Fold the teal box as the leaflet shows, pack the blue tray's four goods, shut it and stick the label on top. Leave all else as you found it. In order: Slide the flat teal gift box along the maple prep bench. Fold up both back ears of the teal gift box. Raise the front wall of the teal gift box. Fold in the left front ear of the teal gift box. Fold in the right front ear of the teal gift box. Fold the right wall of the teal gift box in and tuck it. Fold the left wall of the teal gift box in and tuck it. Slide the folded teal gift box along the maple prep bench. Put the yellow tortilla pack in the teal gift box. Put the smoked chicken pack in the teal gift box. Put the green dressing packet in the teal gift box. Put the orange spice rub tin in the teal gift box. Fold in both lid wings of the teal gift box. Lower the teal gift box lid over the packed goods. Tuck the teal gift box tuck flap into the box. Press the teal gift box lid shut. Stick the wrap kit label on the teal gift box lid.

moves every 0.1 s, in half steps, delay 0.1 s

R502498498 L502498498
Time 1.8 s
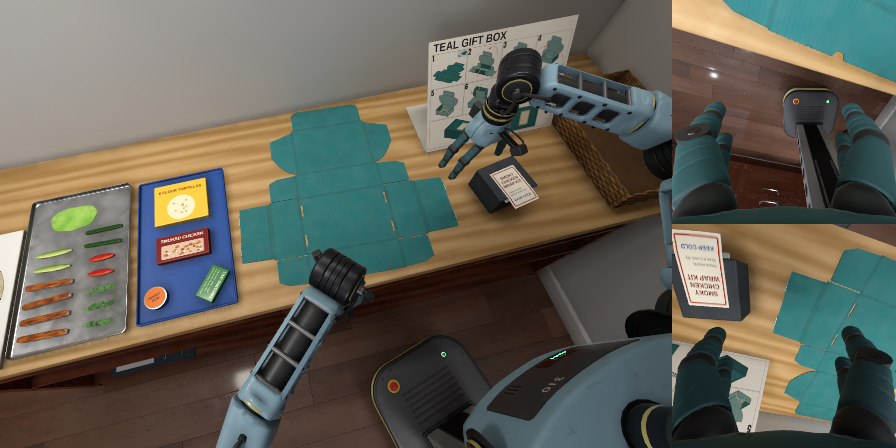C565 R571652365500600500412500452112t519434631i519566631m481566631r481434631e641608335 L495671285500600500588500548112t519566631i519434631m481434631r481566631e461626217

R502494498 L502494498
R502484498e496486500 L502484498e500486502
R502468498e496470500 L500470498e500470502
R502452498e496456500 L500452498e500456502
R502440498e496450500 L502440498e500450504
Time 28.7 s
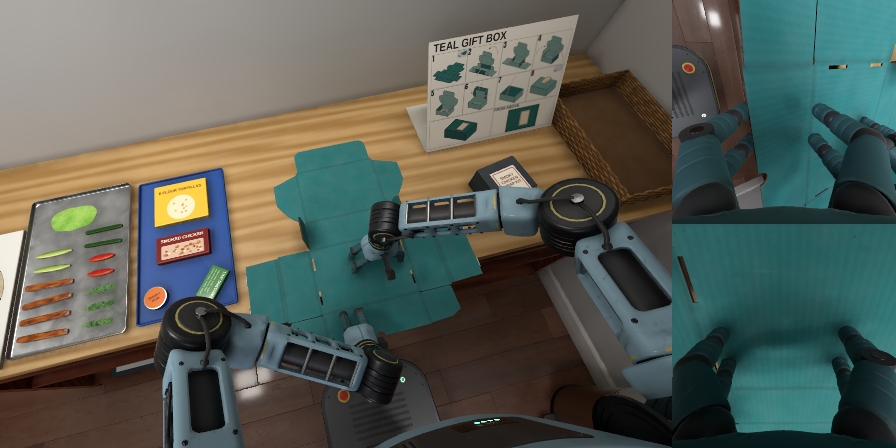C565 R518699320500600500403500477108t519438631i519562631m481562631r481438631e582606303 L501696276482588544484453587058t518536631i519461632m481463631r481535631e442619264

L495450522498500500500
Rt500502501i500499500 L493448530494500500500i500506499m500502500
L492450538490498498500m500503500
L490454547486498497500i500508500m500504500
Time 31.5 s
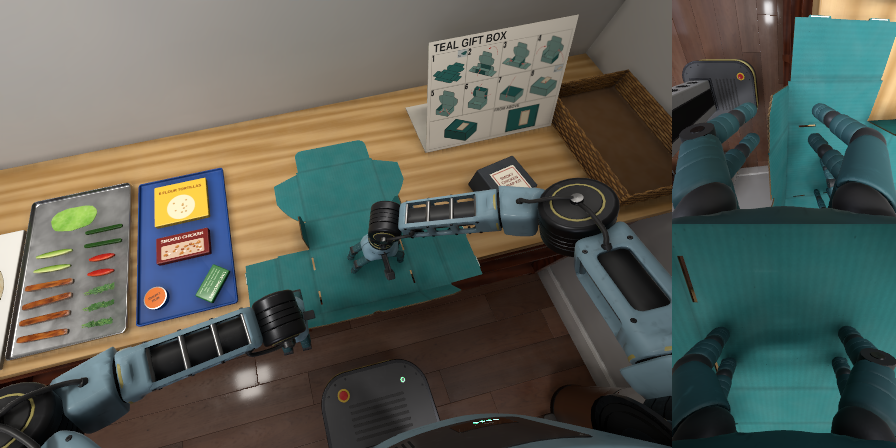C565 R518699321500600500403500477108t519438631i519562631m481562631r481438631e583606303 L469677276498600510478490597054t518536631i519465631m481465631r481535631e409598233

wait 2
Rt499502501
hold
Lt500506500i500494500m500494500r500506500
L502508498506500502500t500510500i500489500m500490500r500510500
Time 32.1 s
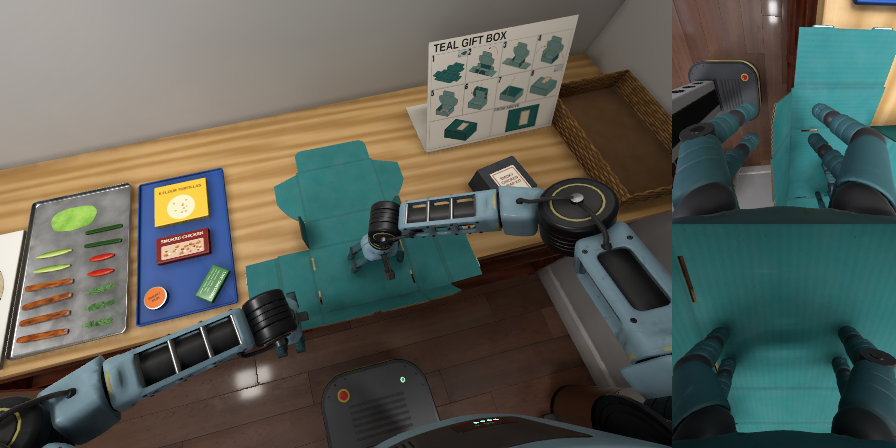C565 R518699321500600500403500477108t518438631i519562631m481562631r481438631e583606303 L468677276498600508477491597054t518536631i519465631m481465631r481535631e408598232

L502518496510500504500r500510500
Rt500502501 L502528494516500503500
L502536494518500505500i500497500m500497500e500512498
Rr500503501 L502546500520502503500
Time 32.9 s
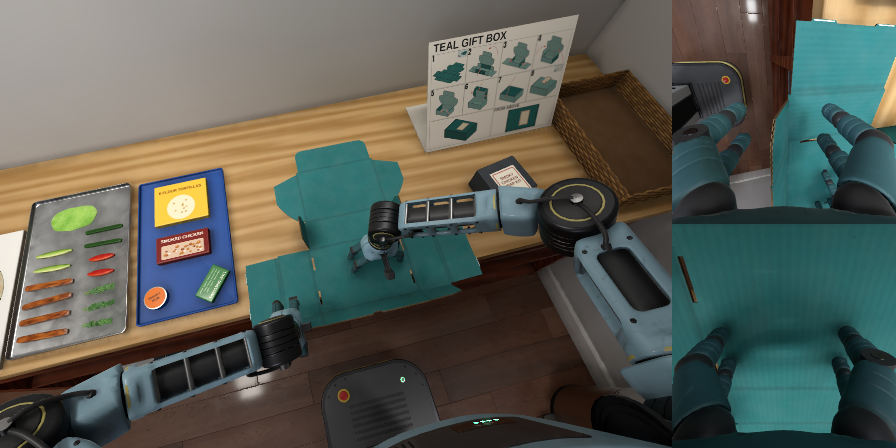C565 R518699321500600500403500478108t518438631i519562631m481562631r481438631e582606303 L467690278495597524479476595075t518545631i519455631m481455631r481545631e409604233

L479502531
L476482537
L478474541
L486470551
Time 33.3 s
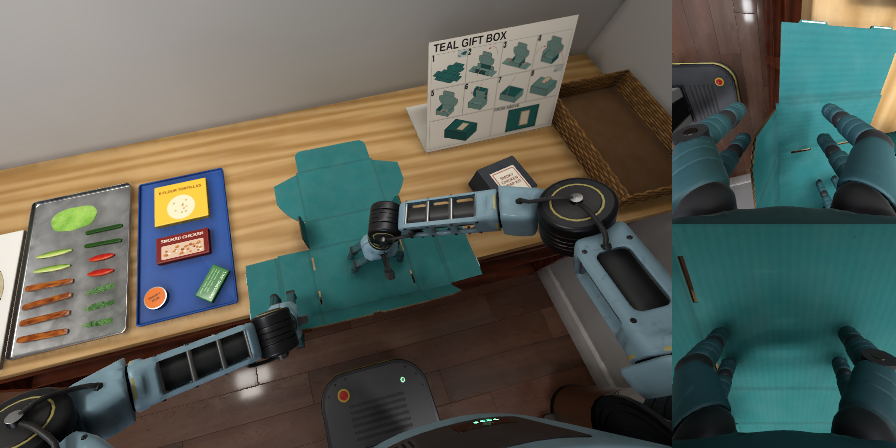C565 R518699321500600500403500478108t518438631i519562631m481562631r481438631e582606303 L464690282495597524479476595075t518545631i519455631m481455631r481545631e409603233

L495470558498500500500
Rt501503501 L507470566494500498500e518480547
L521472569488500499500e529482565
L539476568482500497500
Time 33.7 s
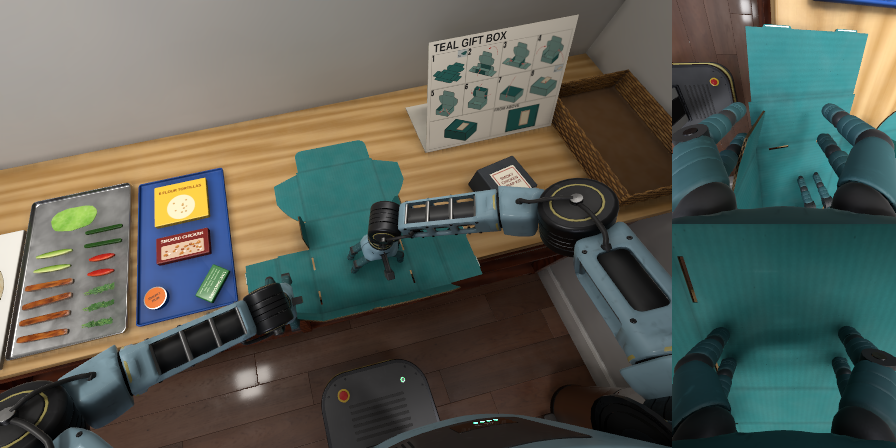C565 R518699321500600500403500477108t519438631i519562631m481562631r481438631e582606303 L463685292495597522479478595075t518545631i519455631m481453631r481545631e411600240

L553484564476500495500
L567498553474500493500
L574514543474500493500
L576528531474500493500m500502500
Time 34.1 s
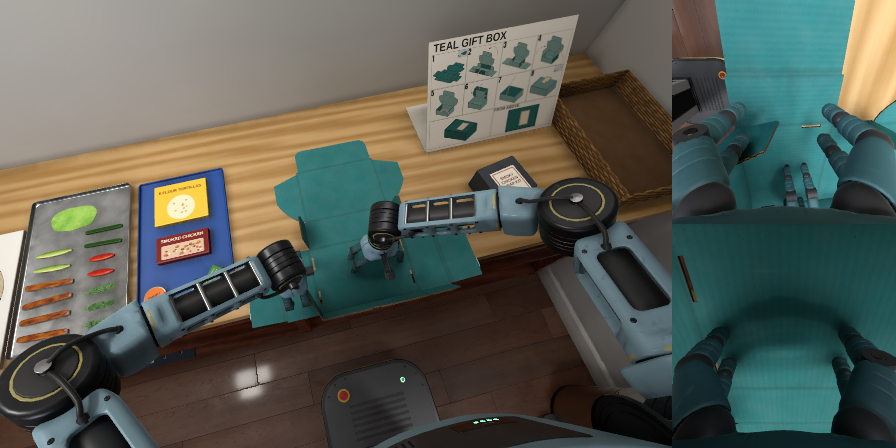C565 R518699321500600500403500477108t519438631i519562631m481562631r481438631e582606303 L473684303498600506478494597075t518545631i519454631m481454631r481546631e421601253

L571536519476500495500
L564536503
Rt500503500 L556532491
Rr500503501 L545526482
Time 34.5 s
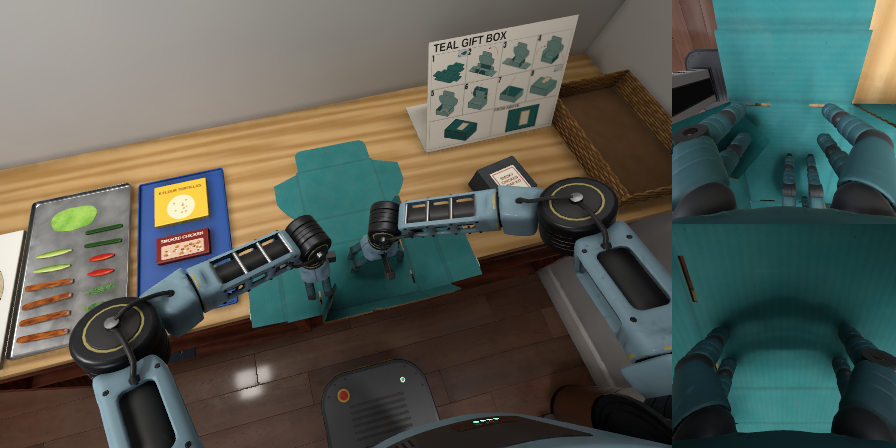C565 R518699321500600500403500477108t519438631i519562631m481562631r481438631e582606303 L483689305500600495478505597075t518545631i519455631m481455631r481546631e431606262

L537520478500500498500
L525514481
Ri500498501 L517508485m500499500
L508492498
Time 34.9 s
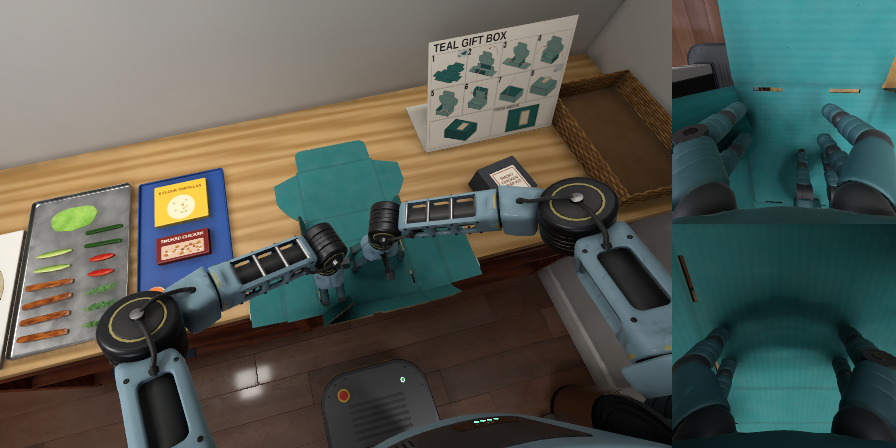C565 R518699321500600500403500477108t519439631i519562631m481562631r481438631e582606303 L489693302501600495478505597075t518545631i519455631m481456631r481546631e433608263

Rt499502501 L502472508
R502506496 L497450516m500498500
R502500496 L495434518
R502490496t500502501 L497422512
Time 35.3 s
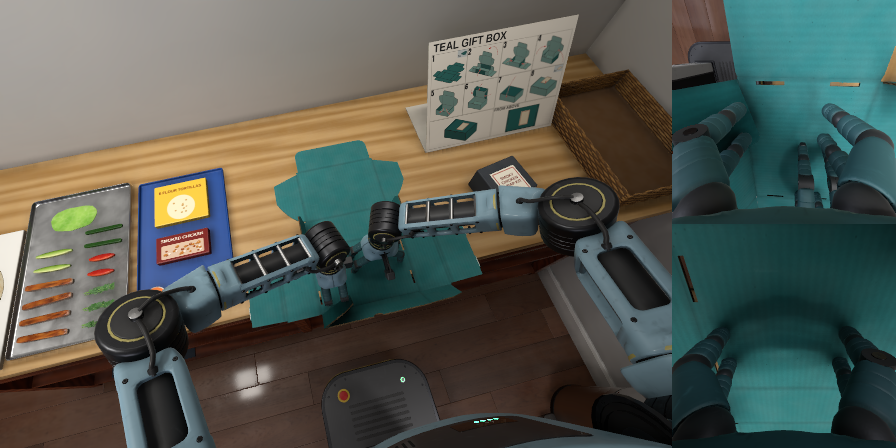C565 R518699321500600500403500477107t518439631i519562631m481562631r481438631e583606303 L489686304501600495478505597075t518545631i519454631m481455631r481546631e432605263

R500478496 L500412506m500498500e488452501
R500466496t500501501 L500414500e490452500
R502458498t500498500i500501500r500499500 L502422496m500499500e494462500
R502468498 L502448496
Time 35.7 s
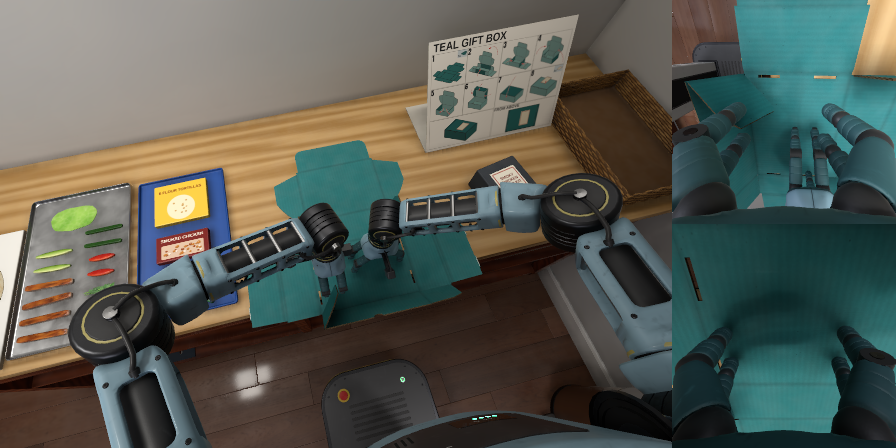C565 R518695320500600500403500477105t518440632i519561632m481562631r481440632e584603304 L489672305501600495478505597075t518545631i519454631m481454631r481546631e430597263

Rr500498499
hold
Rm500501500
hold
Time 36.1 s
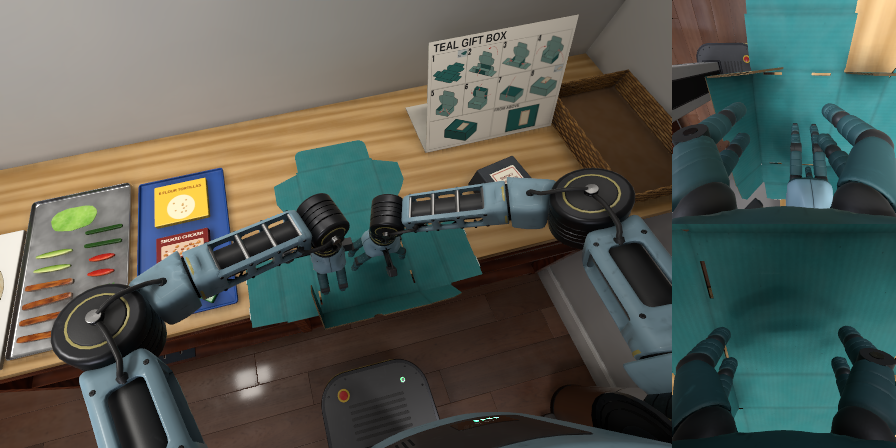C565 R518693321500600500403500477108t518438632i519562631m481562631r481439631e584602304 L489669305501600495478505597075t518545631i519455631m481454631r481546631e429596262

hold
R502498496
hold
L502500496
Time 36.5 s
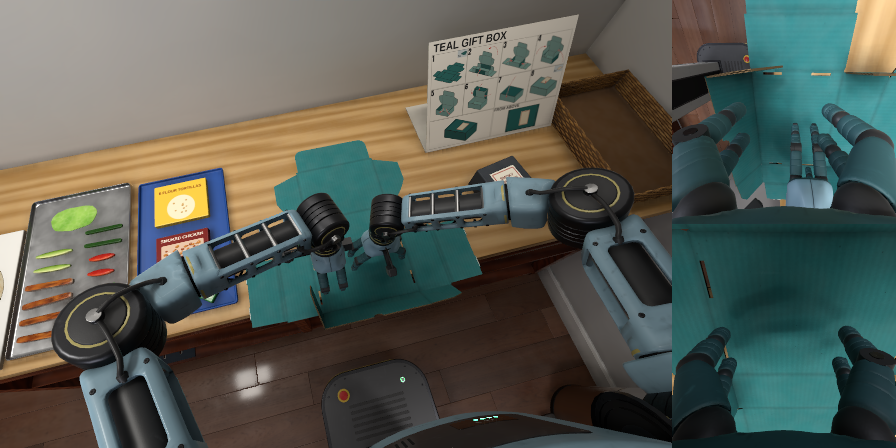C565 R518692320500600500403500477108t518438632i519562631m481563631r481438631e585602304 L489669304501600495478505597075t518545631i519455631m481454631r481546631e429596262

hold
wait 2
R508480496t500505500i500495500m500494500r500506500 L502498500500492500500t500506500i500494500m500495500r500506500
R514458491t500511500i500489500m500488500r500512500 L504498502500484502500t500516500i500483500m500484500r500517500
R525432487500498500500i500489500r500512500 L506498504502476502500i500484500r500516500
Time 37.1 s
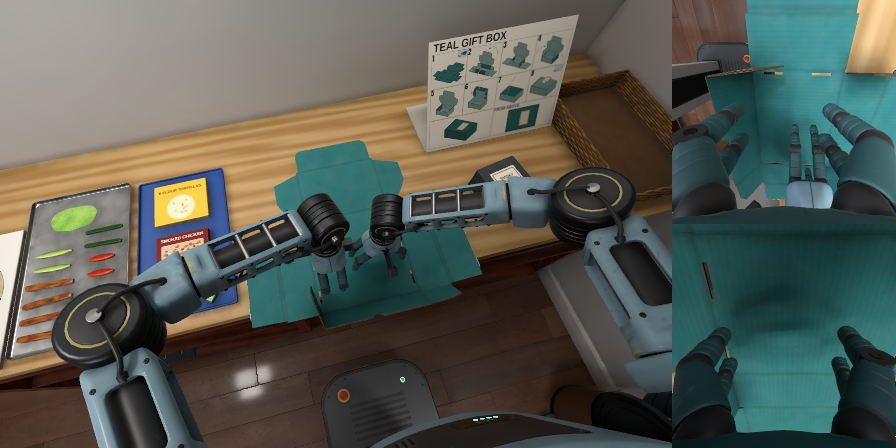C565 R519690320500600500403500477099t518443632i519558632m481558632r481443631e586600305 L489669305501600495475505597085t518551631i519450631m481450631r481550631e429596263

R533420482500492500500t500510500i500490500m500489500r500511500 L508500506502470502500t500511500
R545424478502480498500t500503500i500492500m500496500r500505500 L510500508502462500500
R551438476502468498500t500503500i500497500m500496500r500505500 L510500510500458500500
R551462476502458498500t500503500i500497500m500496500 L510498510502454502500
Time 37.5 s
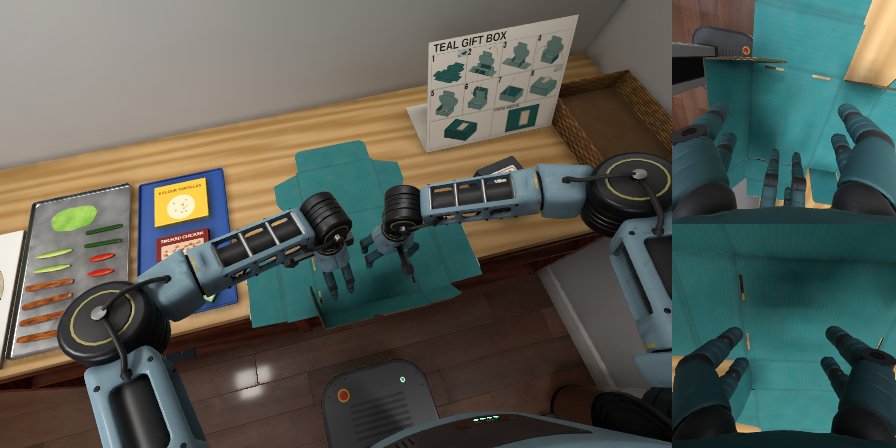C565 R525677317500600501405500468081t518451632i519548632m481549631r481452631e595593305 L491669306502600496456505590108t518562631i519438631m481438631r481562631e431597263

R549482476502454498500i500498500r500502500 L508498510502454502500
R545496476502452498500t500500499r500504500 L508500510502452502500
R543502478502450496500t500507500i500486500m500487500r500515500e532488493 L511500512500452502500
R543502478502450496500t500502500i500496500m500495500r500505500e530486493 L510500510500452502500
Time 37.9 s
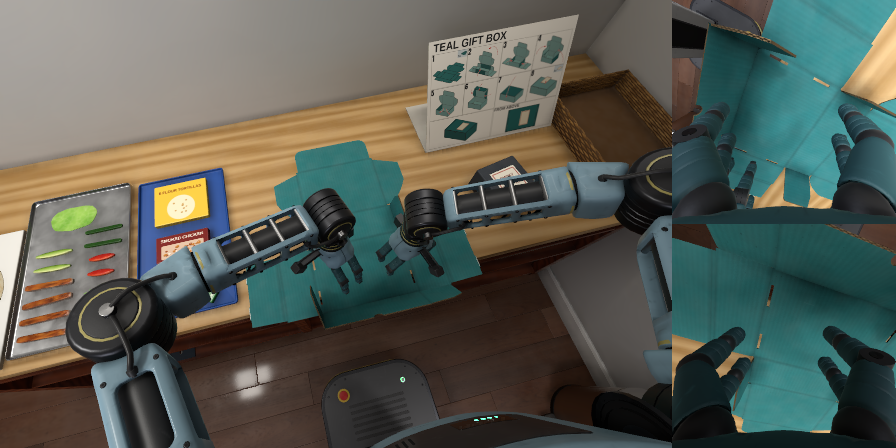C565 R533675313500600503417502444075t518454631i519545632m481544632r481457631e603590303 L492669308501600497433503574108t518562631i519438631m481438631r481562631e432597265

R543502478502450498500t500510499i500486499m500486499r500512499 L510498510502454502500
R543502478502452498500t500498500i500506500m500506500r500492500 L508498510502452502500
R543502476502452498500 L510500510502452500500
R543502478502452498500i500508500m500509500 L510500510502452500500
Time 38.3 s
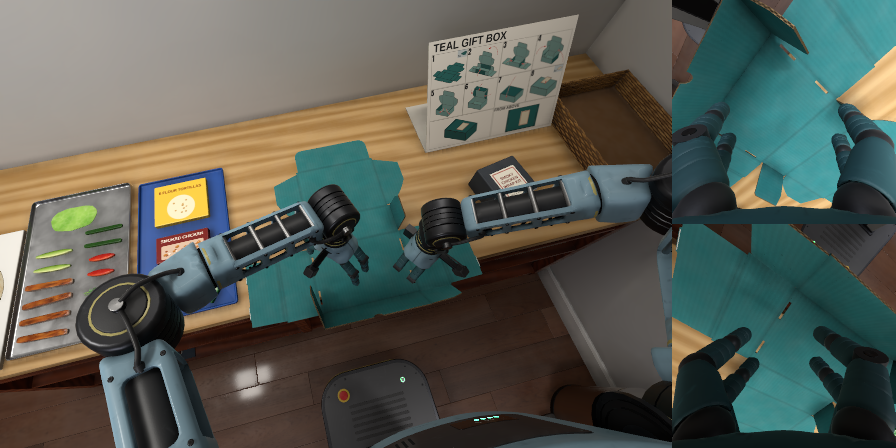C565 R542676310500600504440504420071t518456631i519543632m481543632r481458631e609588302 L494669311501600498413502549108t518562631i519438631m481438631r481562631e434598266

R541502478502452498500t500497500 L510500510502454500500
R541502478502452498500 L510498510502454502500
R541502478502452498500 L510498510500454502500
R543502478502452498500 L510498510500452502500
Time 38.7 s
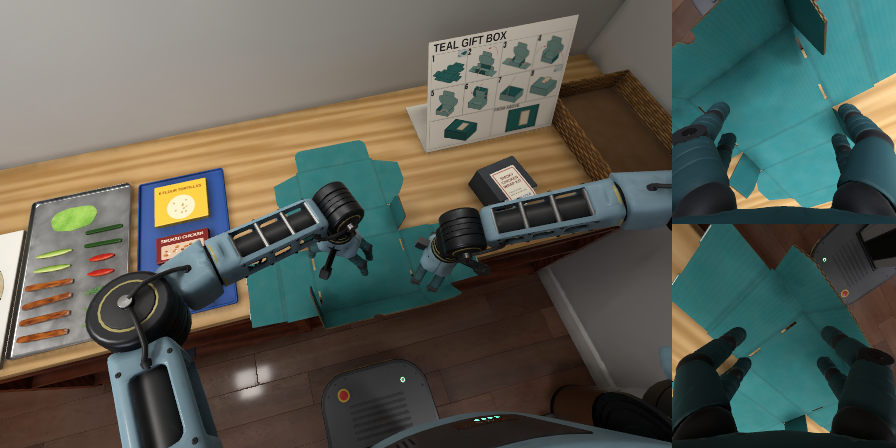C565 R549676306500600506465505406074t518454631i519545632m481545631r481455631e616587299 L496669313501600499403501524108t518562631i519438631m481438631r481562631e436598267

R543502478504452498500 L508500510502452502500
R543502476504452498500 L508500510502452502500e514498509
R541502476504452498500e543508474 L508502510502454502500e514498509
R539502478502454496500e543512472 L508514510502454500500e516502509
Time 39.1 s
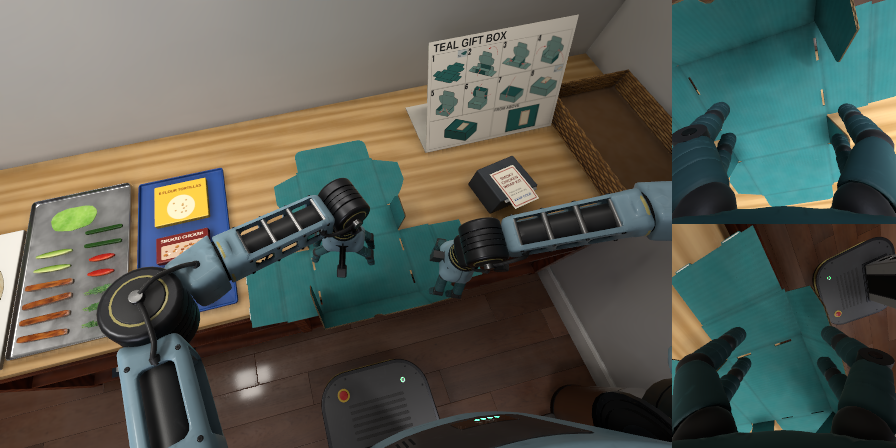C565 R555677303499600508489507401074t518454631i519545632m481545631r481455631e624587295 L497669315500600499400500499108t518562631i519438631m481438631r481562631e438598268

R537500480502456496500e543518470 L508536510502458500500e520518509
R533500482502462498500e541518470 L506572506502470500500
R529502485502468498500e533514474 L502602502500482500500
R523502487502474498500 L500612498
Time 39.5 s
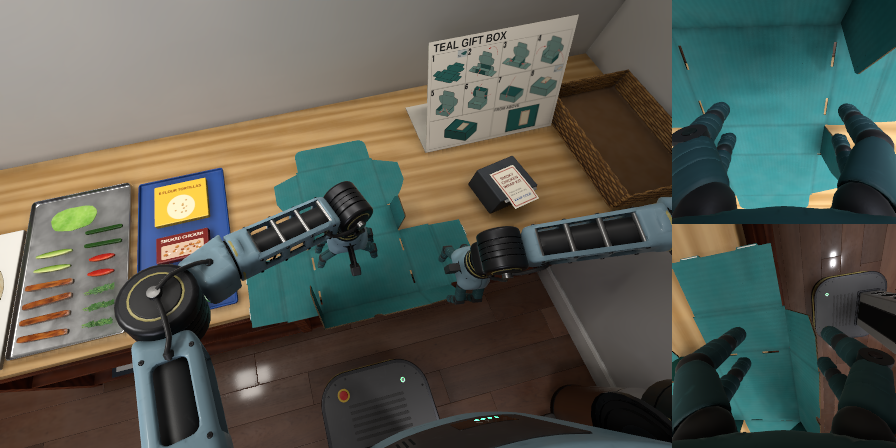C565 R561677301498600508513509401074t518454631i519545632m481545631r481455631e631590289 L499679316500600500402500479108t518562631i519438631m481438631r481562631e442603270

R516500489500480498500 L498604498
R508500492 L498588496
L498572496
L500556496
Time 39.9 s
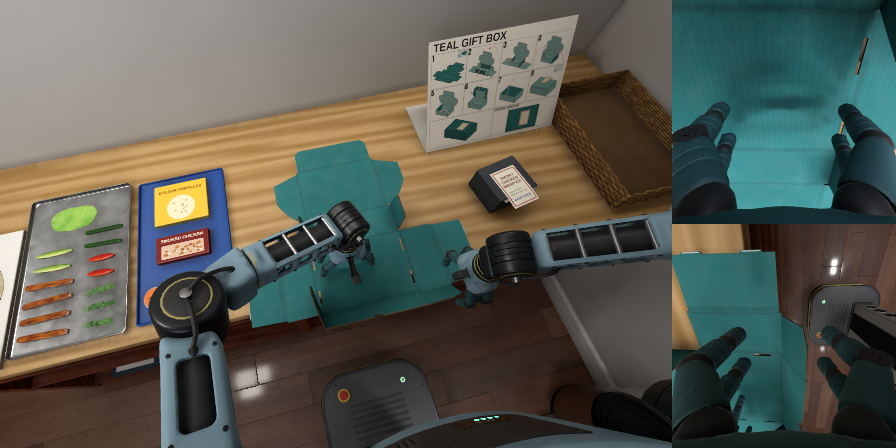C565 R563677299498600508522508403074t518454631i519545632m481545631r481455631e633591287 L499695316500600499403500478108t518562631i519438631m481438631r481562631e446611269

L500540498
R500498498 L498524498
hold
Lt501499500
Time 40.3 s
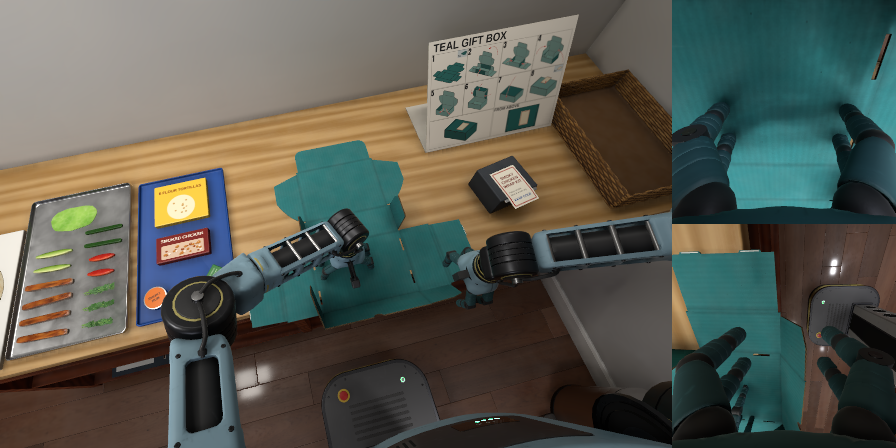C565 R563677299498600508522509403074t518454631i519545632m481545631r481455631e633591287 L499699316500600500402500478109t518563631i519438631m481438631r481563631e447613269

Lr500499500
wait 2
Lr500498501
hold
R498500502 Lt500498501
hold
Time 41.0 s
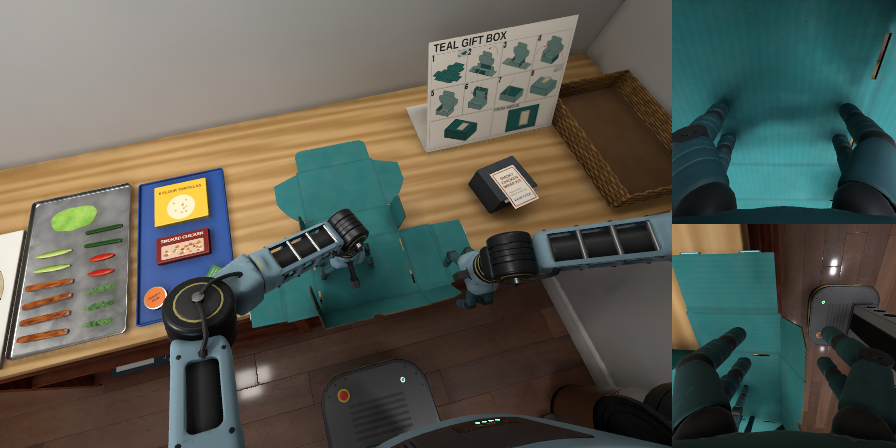C565 R563677299498600508522508403074t518454631i519545632m481545631r481455631e633591288 L499699316500600500402500478109t519563631i519438631m481438631r481563631e447613269

hold
Lt500498501r500498501
Li500501501
Lr500497501
L498512498500500500500t500498501
R498508496504500502500 Lm500500501
R500522490512500501500e508524492
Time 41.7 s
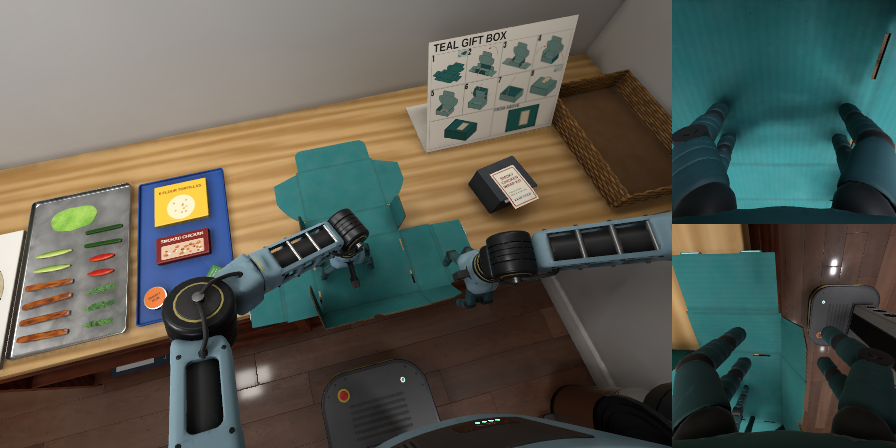C565 R563677300498600508522509403074t518454631i519545632m481545631r481455631e633591288 L499699316500600500402500478109t519562631i519437631m481438631r481562631e447613269

R499542484518500503500e508542492
R501560482524500505500e500550494 L500514498t500498501
R498572490522500505500e494546502 Li500502500m500501500
R494572506516500505500e480538511
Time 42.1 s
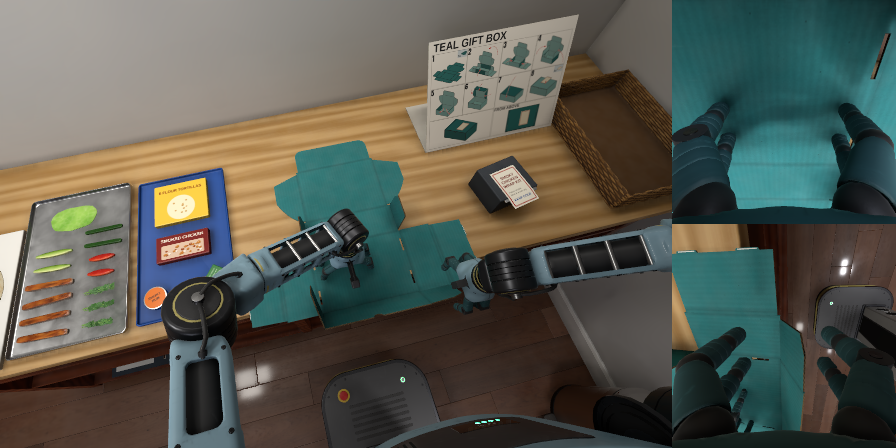C565 R563685297496598519522519404074t518454631i519545632m481545631r481455631e634598287 L499699316500600500402500478109t519562631i519438631m481438632r481562631e447613269

R497554524e486524509
R504522536e500510498
R508492542e515500487 Lt500497501
R506474544
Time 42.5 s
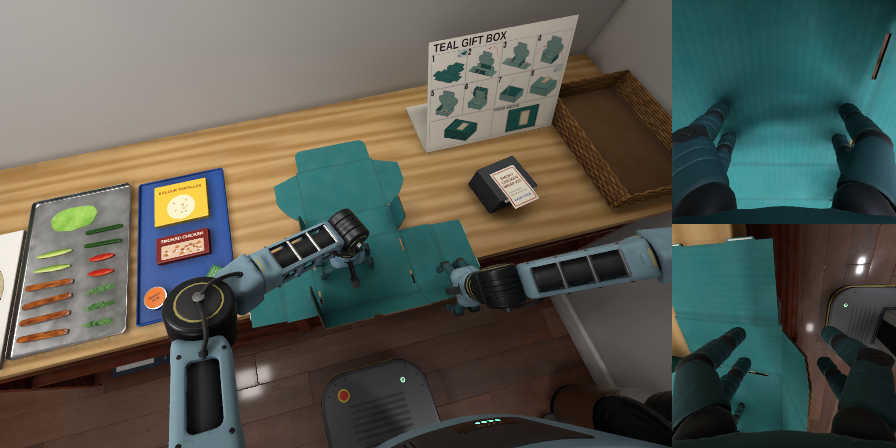C565 R563693301494597523521524405075t518454631i519545632m481545631r481455631e633601287 L499699316500600500402500478109t519563631i519438631m481438631r481562631e447613269

R498468548
R488464551
R474464553498500498500 Li500501501
R458464552492500496500
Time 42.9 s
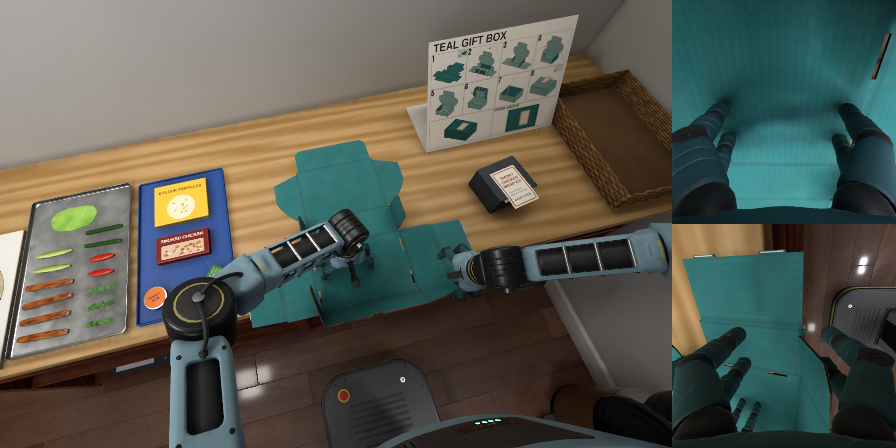C565 R563687309494597524521524405075t518454631i519545632m481546631r481455631e633599288 L499699316500600500402500478108t519563631i519438631m481438631r481562631e447613269

R444470547484500497500 Lt500496500
R432476539478500495500
R421488528474500495500 Lr500497501
R415502516472500493500e406506550 Li500502501r500496502
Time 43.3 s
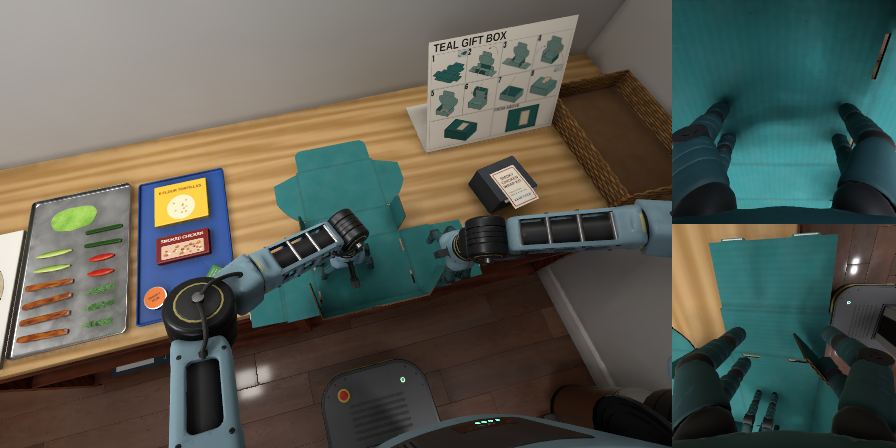C565 R554683317497599514522515404075t518454631i519545632m481547631r481455631e622597296 L499699316500600500402500478108t519562630i519438631m481438631r481562631e447613269

R416518504474500495500m500498500e406514542 Lt500497501
R422532494474500495500e411522532
R433538483480500497500 Lt500498502
R447538474
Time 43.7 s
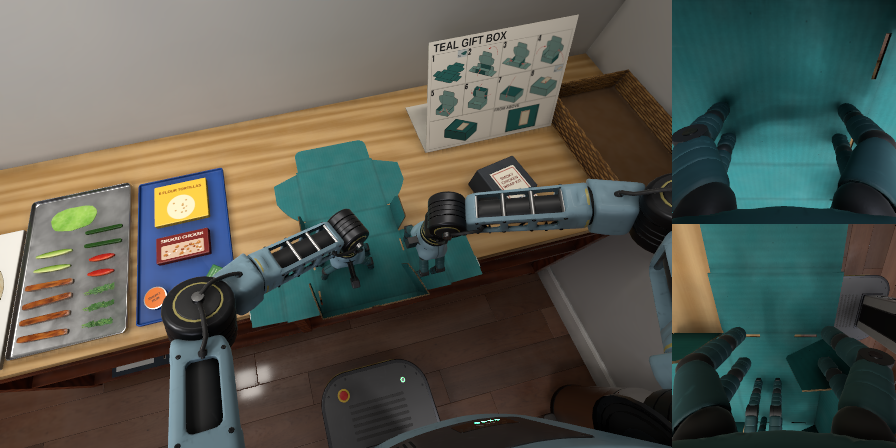C565 R541686317501600498522498403075t518454631i519545632m481545631r481455631e606600302 L499699316500600500402500478107t519561631i519438631m481438631r481563631e447613269

R459532470
R470526467 Lr500496501
R481520471
R489514476
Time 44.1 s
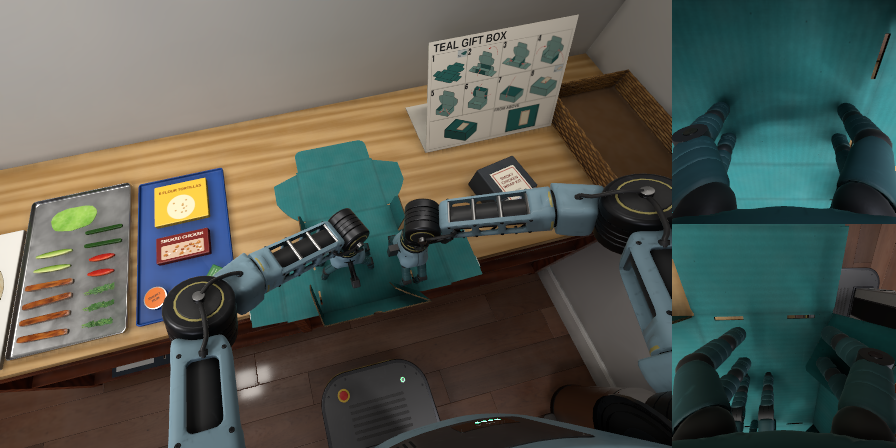C565 R533692311501600495522495403075t518454631i519545632m481544631r481455631e601604303 L499699316500600500402500478107t519561632i519438631m481438631r481562631e447613269

R493502488
R494484502m500501500
R495462512 Lt501499500
R495442518m500502500
